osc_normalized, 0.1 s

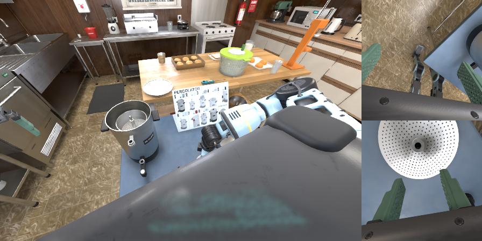R 297 -287 93, 1 -1 -100, -75 66 -2, 50. L 485 331 411, -1 0 -100, 31 -95 0, 110. Base. Head -27 47. Camera 86 -36 719, 60 -30 -74, -45 -89 0

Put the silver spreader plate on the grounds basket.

[-0.037, -0.043, -0.082, 0.000, 0.000, 0.000, 0.08, 0.000, 0.000, 0.000, 0.000, 0.000, 0.000, -1.00, 0.000, 0.000, 0.000, 0.000, 0.000]
